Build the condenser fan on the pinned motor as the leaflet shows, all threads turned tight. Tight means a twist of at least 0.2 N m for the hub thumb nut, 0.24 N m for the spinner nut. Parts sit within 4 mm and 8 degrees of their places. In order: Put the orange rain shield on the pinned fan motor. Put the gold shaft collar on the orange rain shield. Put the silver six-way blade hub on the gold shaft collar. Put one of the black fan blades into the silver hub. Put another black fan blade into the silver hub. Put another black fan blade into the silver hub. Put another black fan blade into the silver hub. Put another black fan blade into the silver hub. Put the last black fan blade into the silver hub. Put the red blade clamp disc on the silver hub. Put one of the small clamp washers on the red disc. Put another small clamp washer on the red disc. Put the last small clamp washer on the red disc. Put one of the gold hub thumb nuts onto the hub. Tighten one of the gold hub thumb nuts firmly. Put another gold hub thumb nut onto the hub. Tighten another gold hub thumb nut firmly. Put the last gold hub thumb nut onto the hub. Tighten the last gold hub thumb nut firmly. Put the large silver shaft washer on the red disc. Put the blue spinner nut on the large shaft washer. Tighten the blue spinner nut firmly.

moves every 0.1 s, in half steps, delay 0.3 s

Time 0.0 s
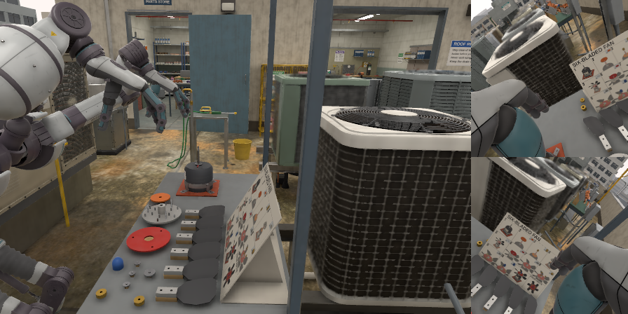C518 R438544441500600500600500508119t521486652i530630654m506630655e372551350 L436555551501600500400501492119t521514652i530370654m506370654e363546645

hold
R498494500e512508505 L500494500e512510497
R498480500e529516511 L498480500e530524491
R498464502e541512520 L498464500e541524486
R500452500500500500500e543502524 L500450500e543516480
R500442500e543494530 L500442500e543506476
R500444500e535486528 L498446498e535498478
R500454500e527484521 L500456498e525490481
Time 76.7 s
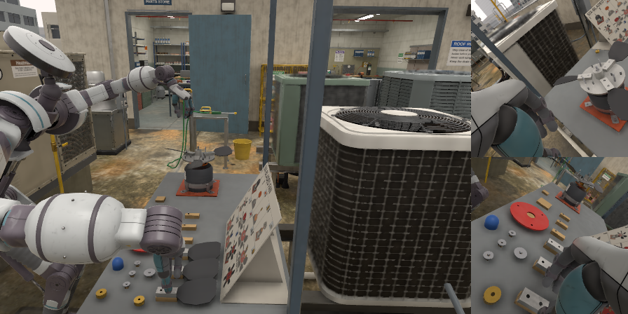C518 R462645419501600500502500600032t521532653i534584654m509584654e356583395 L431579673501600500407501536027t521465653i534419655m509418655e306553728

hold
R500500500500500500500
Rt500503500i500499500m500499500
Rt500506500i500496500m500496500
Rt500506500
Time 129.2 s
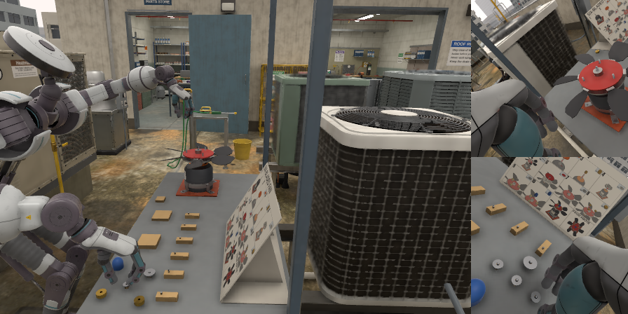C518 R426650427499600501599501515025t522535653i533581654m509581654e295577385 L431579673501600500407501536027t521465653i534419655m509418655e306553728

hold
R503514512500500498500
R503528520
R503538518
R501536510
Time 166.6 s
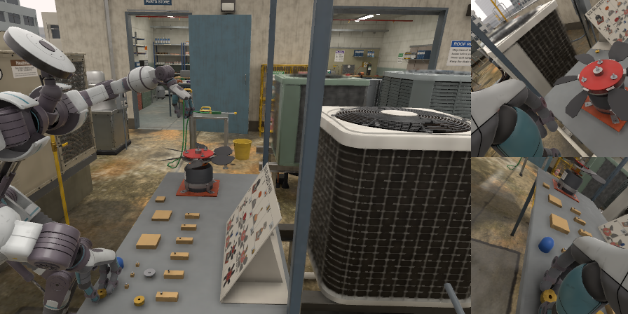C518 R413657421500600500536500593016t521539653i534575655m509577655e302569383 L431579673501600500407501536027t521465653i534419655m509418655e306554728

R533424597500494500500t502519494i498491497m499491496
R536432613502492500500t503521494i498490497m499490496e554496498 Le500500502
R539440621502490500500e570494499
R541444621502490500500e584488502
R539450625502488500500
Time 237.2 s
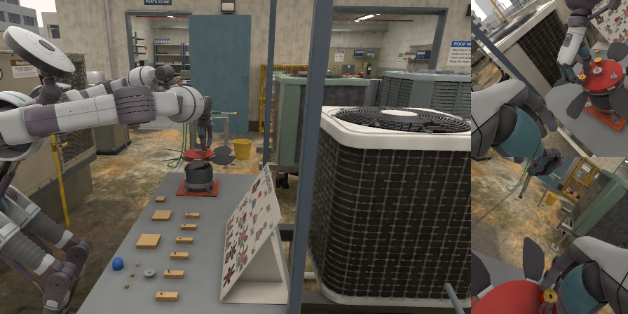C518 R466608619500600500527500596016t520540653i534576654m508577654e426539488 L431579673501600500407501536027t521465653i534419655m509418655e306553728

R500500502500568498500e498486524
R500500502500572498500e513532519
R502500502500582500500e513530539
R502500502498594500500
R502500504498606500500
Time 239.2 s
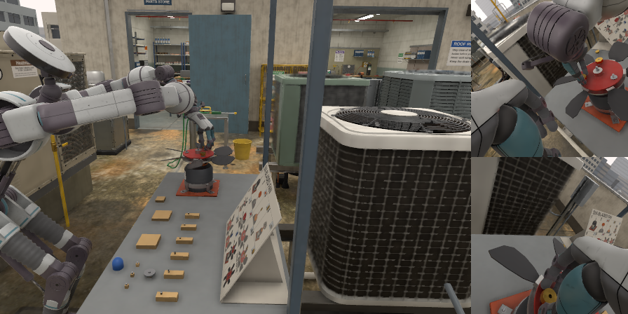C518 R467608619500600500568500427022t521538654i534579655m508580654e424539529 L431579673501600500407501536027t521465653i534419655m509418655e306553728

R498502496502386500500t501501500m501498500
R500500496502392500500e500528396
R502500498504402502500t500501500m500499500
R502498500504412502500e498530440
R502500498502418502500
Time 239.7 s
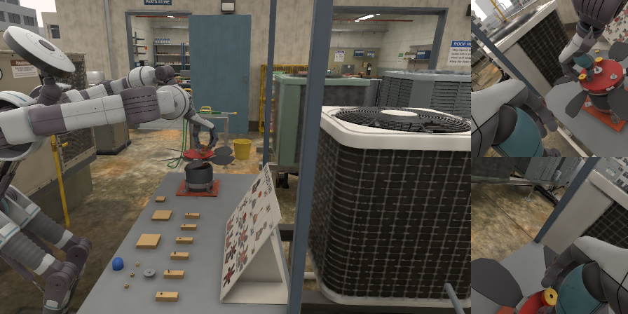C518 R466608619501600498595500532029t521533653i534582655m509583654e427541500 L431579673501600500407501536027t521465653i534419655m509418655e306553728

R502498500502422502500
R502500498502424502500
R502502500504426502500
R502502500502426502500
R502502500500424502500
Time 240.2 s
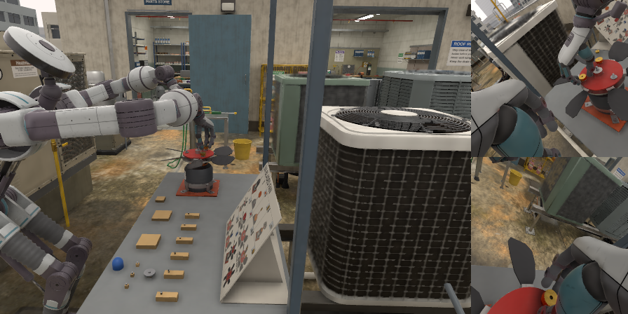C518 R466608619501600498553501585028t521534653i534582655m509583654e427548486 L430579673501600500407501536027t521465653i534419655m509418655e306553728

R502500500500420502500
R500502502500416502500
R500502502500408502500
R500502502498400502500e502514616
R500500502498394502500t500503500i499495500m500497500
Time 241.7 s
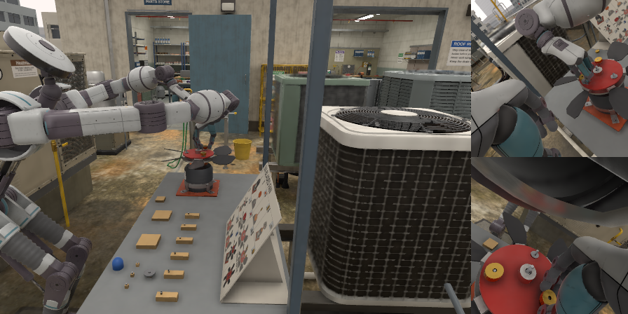C518 R467608619500600500400500505019t521536653i534575655m509576654e423558540 L431579673501600500407501536027t521465653i534419655m509418655e306553728

R500500500500544500500i499495499
R500500498500576500500m499496499e526508394
R500500496502600500500t502510498
R500500498502612500500t502512497i499494498m499495498e522502341
R500498498504614500500m500494498
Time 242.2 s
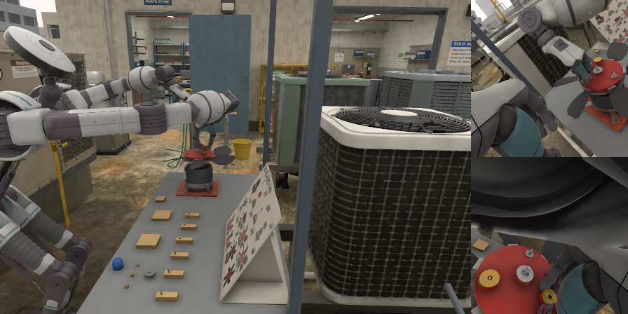C518 R467608620500600499403500525018t521537653i534575655m509577654e424559536 L430579673501600500407501536027t521465653i534419655m509418655e306553728

R498498500504608500500e502474364
R498498500506598500500
R498498500504590500500t503512497e490446413
R498500500504582500500
R498498502504576498500e483418457
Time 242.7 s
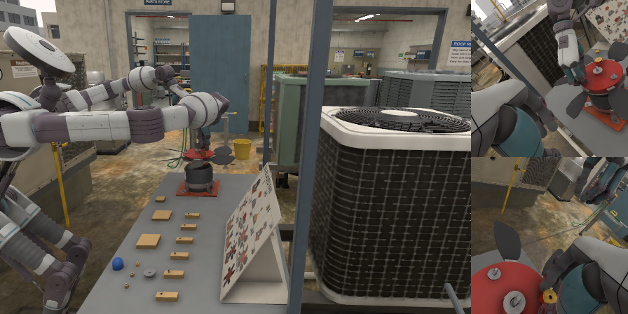C518 R467608619500600498462502593017t521538653i534574655m509576654e429557502 L431579673501600500407501536027t521465653i534419655m509418655e306553728

R498498502504570498500
R498498502502566498500
R498500502502564500500e477404512
R498500500500564500500
R498500500500566500500e488452525
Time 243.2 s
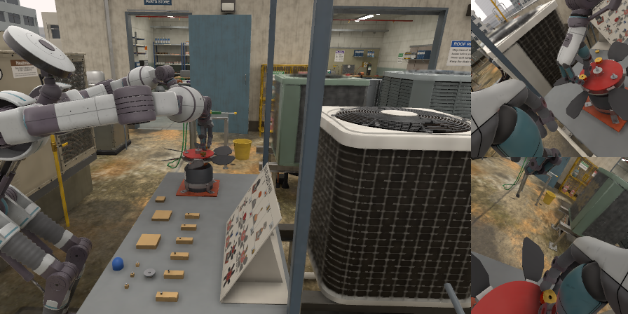C518 R467608619500600500529500596017t521538653i534574655m509576654e426539488 L431579673501600500407501536027t521465653i534419655m509418655e306553728

R498500502500568498500e503502518
R500500500500574498500e515540519
R502500500500588500500
R502500502500602500500
R500498504498610498500
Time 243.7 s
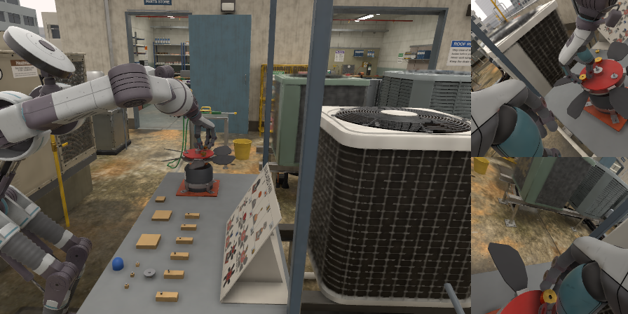C518 R466608619499600500577500564017t521538653i534575655m509576654e422525492 L430579673501600500407501536027t521465653i534419655m509418655e306553728

R498500504496616498500e491482624
R500500502496622500500
R500498502496622500500
R500500502498620500500e504584609
R500500500498616500500t503509498i499495499m500496498
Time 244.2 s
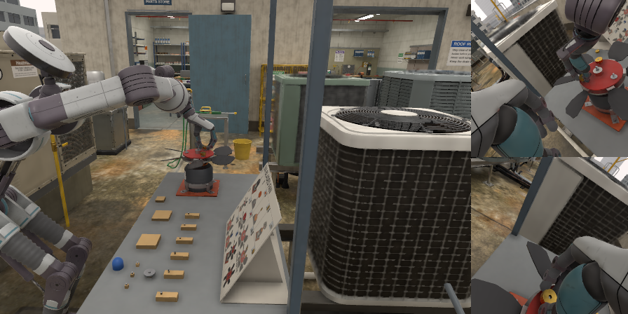C518 R467608619500600501597501478017t521538653i534575655m509576654e423527510 L430579673501600500407501536027t521465653i534419655m509418655e306553728

R500502498498604502500t501502500i500499500m500498499
R498498500496580502500t499499500i500501500m500501500e482520577
R496500502496520502500i500501500
R496500502498456500500t500499500i500502500e508494471
R498500498500408500500t500499500m500501500e522496421
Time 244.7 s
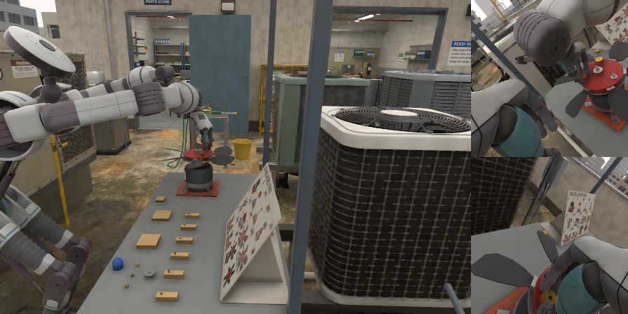C518 R467608619500600502536502407018t522537653i534574655m509577654e422541536 L431579673501600500407501536027t521465653i534419655m509418655e306553728

R500500498500386498500t500497500i500503500m500503500
R500500498500378498500t500496500i500504500m500504500
R498500500500376500500t500496500i500503500
R498500500502380500500t500499500i500503500
R498498498502384500500t500501500
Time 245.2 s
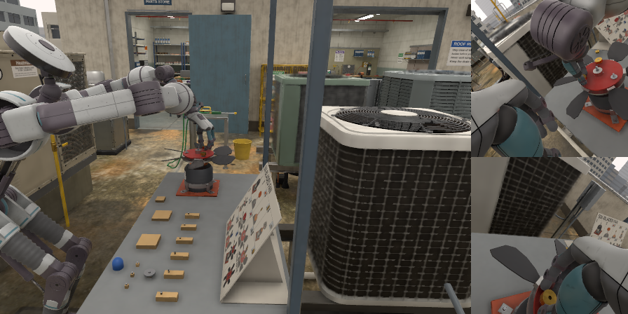C518 R467608619500600500580500440024t521535653i534578655m509580655e424539528 L431579673501600500407501536027t521465653i534419655m509418655e305553728

R500500496504390502500e502524384
R500500498504394502500i499500500
R502498498504404502500
R502500500504414500500e500538446
R504500500504420502500
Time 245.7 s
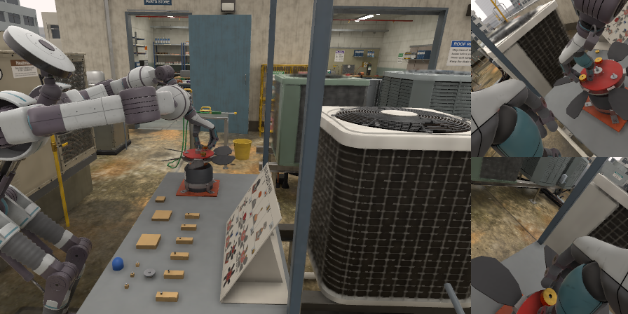C518 R466609619500600498593501537028t521533653i534582655m509582655e427541498 L431579673501600500407501536027t521465653i534419655m509418655e305553728

R502500500502424502500
R502498500502426502500
R502500500502428502500e505550508
R502502500502426502500e506568523
R502500500502424502500
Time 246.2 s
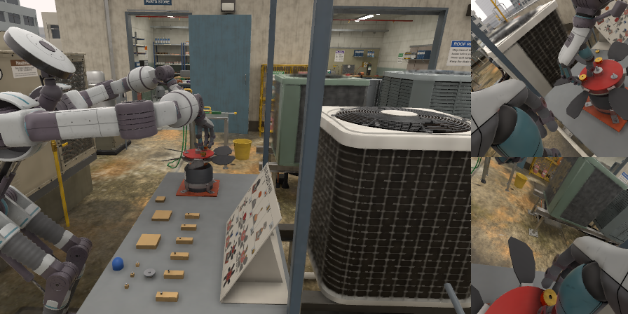C518 R466608619501600499544501590028t521533653i533582655m509582655e427550486 L431579673501600500407501536027t521465653i534419655m509418655e306554728

R500506500500418504500
R502502502498414504500
R500502504498406502500e505522603
R500500504498400502500t500502500i500497500m500499500
R500500502498392502500t500505500i500494500m500495500
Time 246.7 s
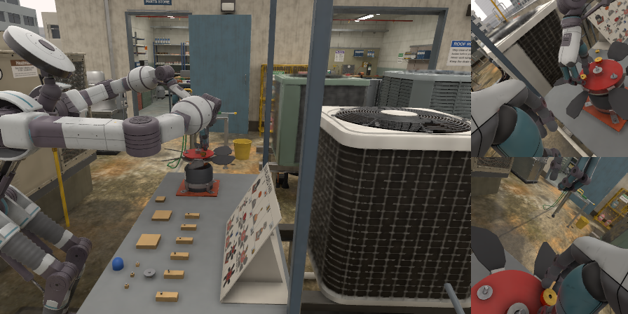C518 R467608619501600500477500597028t521533653i533582655m509582655e428565492 L431579673501600500407501536027t521465653i534419655m509418655e306553728

R498500504498386502500t500505500i500493500e484476659
R498500504496392502500t500505500i500493500m500495500e475448653
R498498504496406500500t500501500i500498500m500499500e472434634
R498496502496438500500t500505498i500497498m500498499
R498496500496472500500t500510497i499495498m500497498
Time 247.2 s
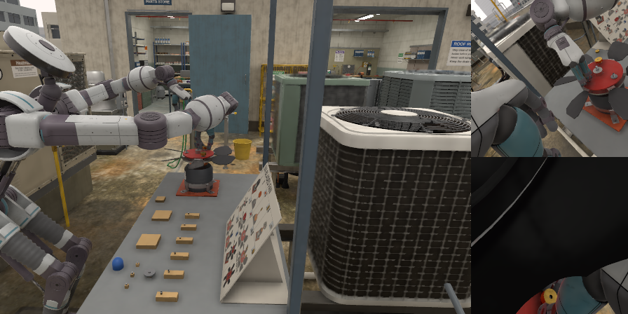C518 R467609619500600502409499541019t522537654i534576655m509578655e427567522 L431579673501600500407501536027t521465653i534419655m509418655e306553728

Rt500513497i499493498m500495498
Rt500512497
Ri499493498
R500500500500522500500i499494498e508498473
R500500500500554500500t501508498i499495498m500496499
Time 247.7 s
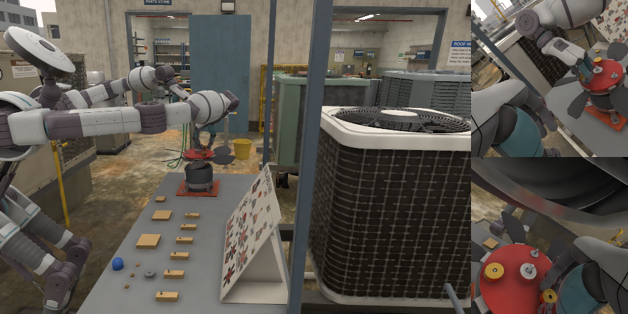C518 R467608620500600500400500505017t521539653i534575655m509577654e423559540 L431579673501600500407501536027t521465653i534419655m509418655e306553728

R500498496500586500500e527506378
R500500496502606500500t502509497
R500498496502614500500t502511497i499494498m499495498e518500337
R498498498504612500500t503512497
R498498500504606500500e499472370
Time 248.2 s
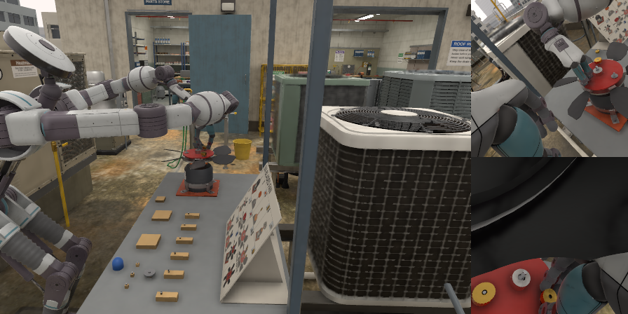C518 R467608620501600499407501537016t521539653i534575655m509577654e426559528 L430579673501600500407501536027t521465653i534419655m509418655e306553728

R496498500506596500500i498494498
R496496500504588500500e488440417
R498498500504580500500e486424443
R498498500504572498500
R498498502504568498500
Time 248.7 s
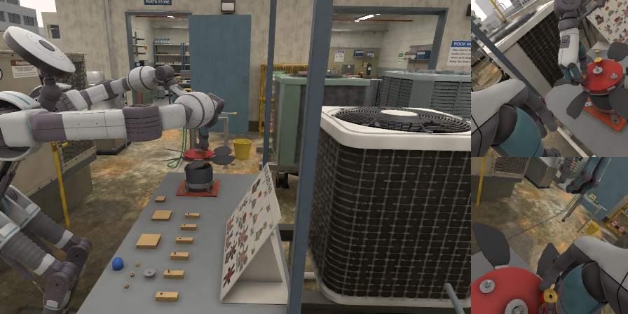C518 R467609619500600498475502597016t520539653i534575654m508576654e428554496 L431579673501600500407501536027t521465653i534419655m509418655e306553728

R498498500502566500500e480406503
R498498500502566500500
R498498500500564498500e480420527
R498498502500566498500e492468522
R498498502500570500500e507514521
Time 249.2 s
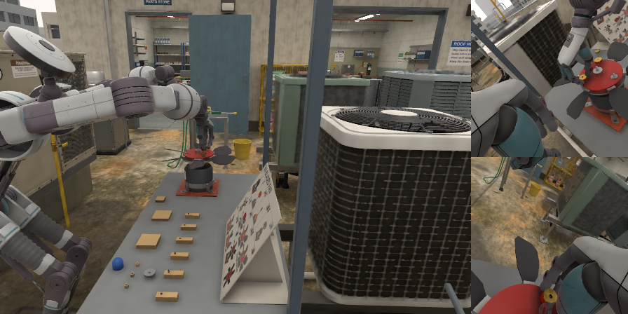C518 R466609619499600500543501590016t520539653i534575655m508576654e424534488 L431579673501600500407501536027t521465653i534419655m509418655e306553728

R500500500500578500500e514538525
R502500500498592500500
R500498502498604498500
R500498504498612498500e494478612
R500498504498618498500
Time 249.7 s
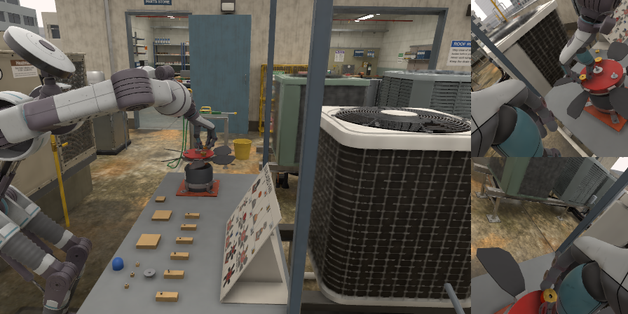C518 R466609619499600501588501548016t521540653i534575655m508576654e424528493 L431579673501600500407501536027t521465653i534419655m509418655e306553728

R500498502496622500500e488502632
R500498504496622500500e495544622
R502498502496620500500e502588606
R500500500496612500500t502506499i499495499m500497499
R500500500496600502500t501501500i500499500m500499500e485550589
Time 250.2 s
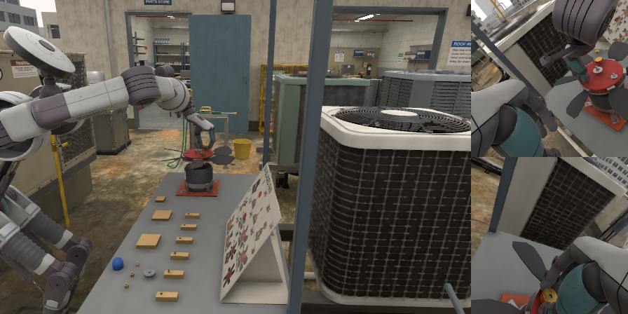C518 R467609619499600502588501452016t521539653i534575655m508576654e423527518 L430579673501600500407501536027t521465653i534419655m509418655e306553728

R498498502496564500500t500499500i500501500m500501500e481506563
R496498500498500500500e500502504
R496498500498440500500i500501500m500501500e513496453
R500500496500400500500t500499500i500501500m500501500
R500500496500382500500t500496500i500504500m500504500
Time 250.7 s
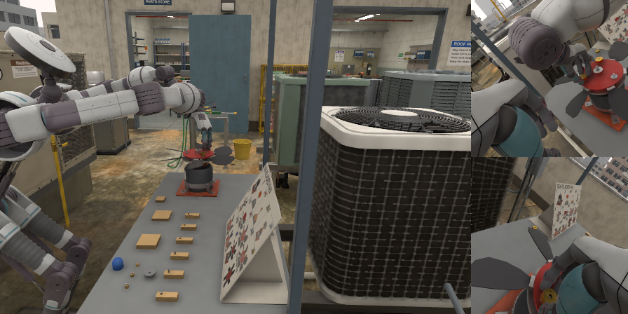C518 R467609620500600500529500404019t521538653i534577655m508578655e421541540 L431579673501600500407501536027t521465653i534419655m509418655e306553728

R498500498500376500500t500496499m500504499
R498500500502376500500t500497499m500502499
R498500498502380500500t500499500i500502500m500501500
R500500496502386500500
R500500498504390502500m501500501e502532390
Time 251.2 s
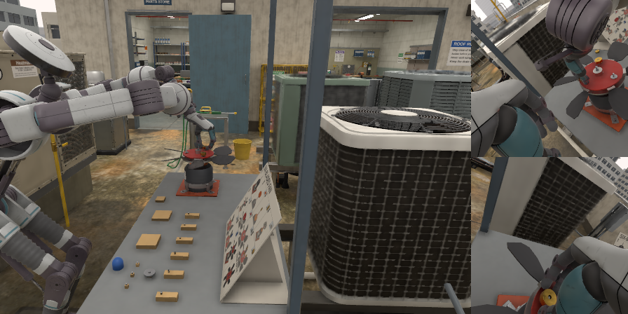C518 R467608619500600499589500454026t521534653i534581655m508581654e425538520 L430579673501600500407501536027t521465653i534419655m509418655e305553728

R500500498504398502500
R500500500504408502500e497532426
R502498500504416500500
R502498500504420502500
R502502498502424502500
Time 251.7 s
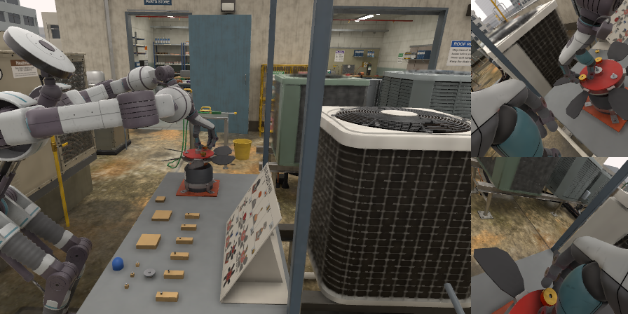C518 R466609619500600498583501556028t521533653i534582655m509582655e427543493 L431579673501600500407501536027t521465653i534419655m509418655e306554728

R504502500502426502500
R504502500502428502500t501500500
R502502500502426502500
R500500502500422502500
R500502502500416502500
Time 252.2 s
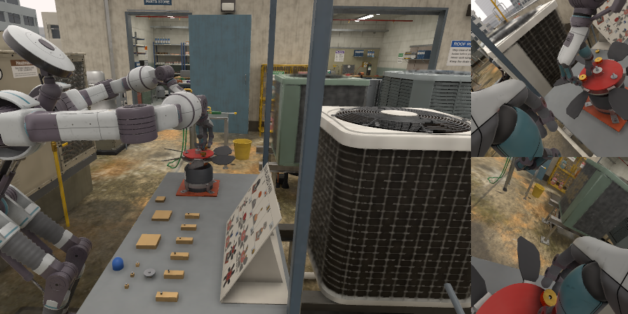C518 R466608619501600499528500596028t521533653i534582655m509582655e427553486 L431579673501600500407501536027t521465653i534419655m509418655e305553728

R500500502500412502500
R500502502498404502500
R500500502498398502500t500502500i500496500m500497500e501504628
R500502504496390502500t500505500i500493500m500494500
R498500504496386502500i499493499e480466659
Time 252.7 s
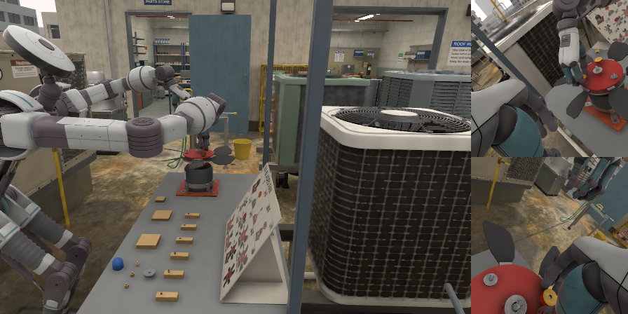C518 R467608619501600501458500591028t522533653i534583655m509582655e429567497 L431579673501600500407501536027t521465653i534419655m509418655e305553728

R496498506496396502500t500504500i499493499m500499499e473442648
R498496502496414500500t500499500i500494500m500501500e471438620
R498496500496448500500t499503499i500499499m500498499
Rt500508498i499497499m500495499
Rt500514497i499496498m499493498
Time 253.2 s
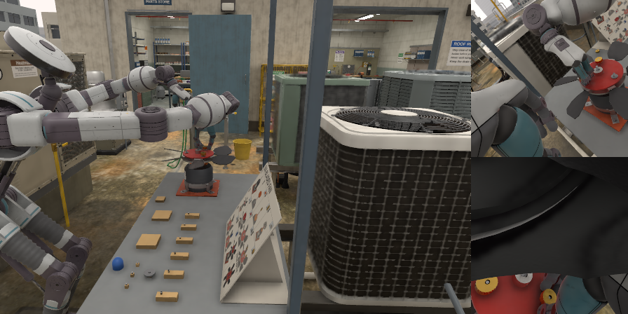C518 R467609620500600502402499521019t522536653i534575655m509577654e426563531 L431579673501600500407501536027t521465653i534419655m509418655e306553728

Rt500509498i499497499m499496499
R500498500498504500500
R500500500500532500500
R500500500500564498500e525504412
R500500498500592498500
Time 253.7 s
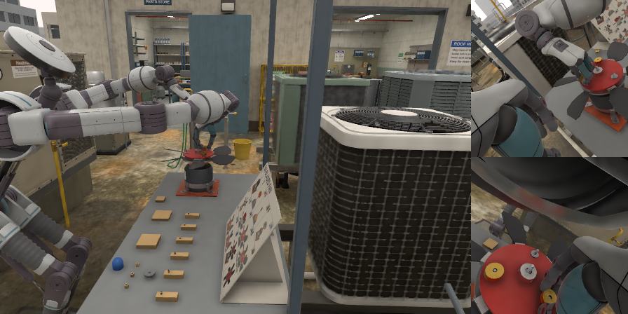C518 R467608620500600500400500506017t522537653i534575655m509576654e423558541 L431579673501600500407501536027t521465653i534419655m509418655e306553728

R500498498502608500500t501509497i499494498m500496498e525502349
R500500498504614500500t501510497m500495498
R500498498504612500500e507484354
R500498500506604500500e497464375
R500498500506594500500
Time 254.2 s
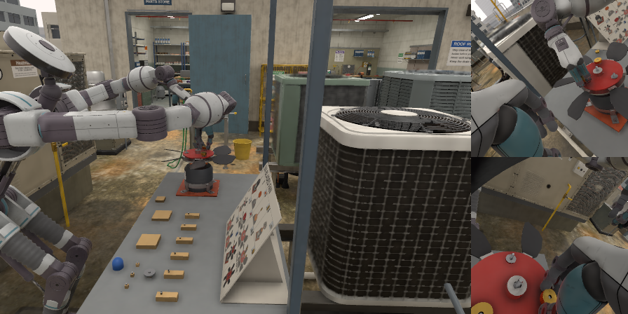C518 R466609620501600498419502559016t521538653i534575655m508575654e428559519 L431579673501600500407501536027t521465653i534419655m509418655e306553728

R500498500504584500500
R498498502504576500500e488428451
R498498502502572498500
R498498502502568498500
R500498500502566498500e479406509
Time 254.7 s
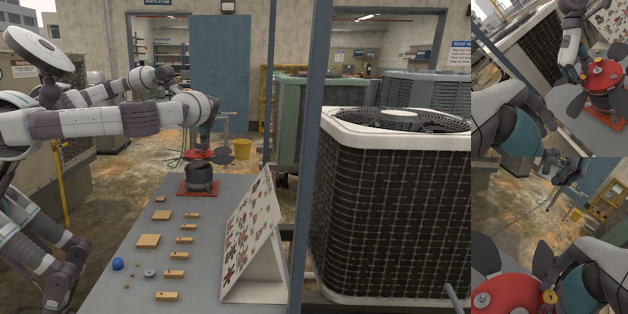C518 R467609619500600499493501600016t520538653i534574654m508575654e428550492 L430579673501600500407501536027t521465653i534419655m509418655e305553728

R500498500502564500500t503511498
R500498500500564500500e482432525
R500498502500566498500e496480522
R500500500500570498500e509522517
R502500500500580498500e514534533
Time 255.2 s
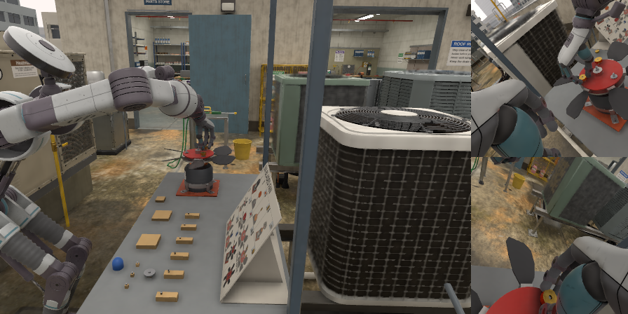C518 R467609619499600500556500583016t520538653i534574654m508575654e423528490 L430579673501600500407501536027t521465653i534419655m509418655e306553728

R502500500498592500500
R500498502498604500500e499486594
R500500502498612500500e492476610
R500500502496618498500
R500498500496622500500e488506632
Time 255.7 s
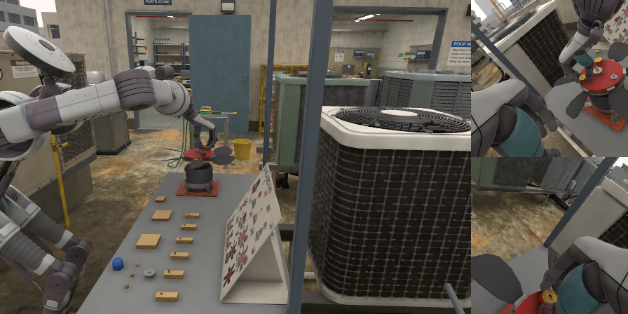C518 R467609619499600501596501527016t521538653i534575654m508575654e424529498 L431579673501600500407501536027t521465653i534419655m509418655e306553728

R500498502496622500500e499560620
R498498500496618500500e505596601
R498502500496610502500t502505499i499497499m500497499
R498502500496596502500t501500500i500499500m500499500e486544587 Le502502500
Rt500499500i500501500m500501500e484500555
